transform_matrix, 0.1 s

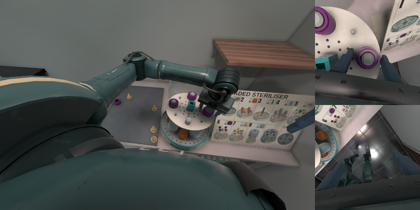R 404 -213 357, 0 0 -100, 0 -100 0, 110. L 475 35 217, 32 0 -95, -1 -100 0, 61. Base. Head 36 49. Camera 92 46 596, 53 39 -75, 59 -80 0
right matrix: 1.000 0.000 -0.001 0.404 0.000 -1.000 0.001 -0.213 -0.001 -0.001 -1.000 0.357; gripper: 0.110
left matrix: 0.946 -0.007 0.323 0.475 -0.006 -1.000 -0.003 0.035 0.323 0.001 -0.946 0.217; gripper: 0.061
base: 0.000 0.000 0.000
head: 0.636 0.850

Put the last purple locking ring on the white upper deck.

left matrix: 0.946 -0.007 0.324 0.475 -0.006 -1.000 -0.003 0.035 0.324 0.001 -0.946 0.217
